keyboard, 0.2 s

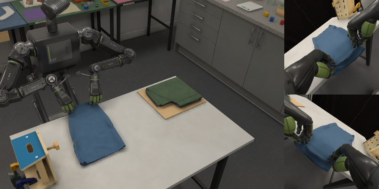R -383 1293 1474, 21 98 2, 64 -13 -76, 0, tips 12 45 123, 24 53 126, 4 59 124, -12 51 122, -28 53 110. L -267 1293 1545, -13 98 -15, -26 11 96, 0, tips 19 -44 122, 23 -59 126, 4 -55 124, -12 -55 120, -28 -54 109. Base. Camera 1315, 3 62 79, 100 -5 0

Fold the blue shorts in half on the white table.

R> r3 z9 thumb -1 -22 6 index 1 17 4 middle 0 4 2 ring 0 5 -1 little 1 5 0 L> d1 r3 w1 z14 thumb -2 20 6 index 1 -13 3 middle 0 -9 2 ring -1 -6 1 little 0 -6 0
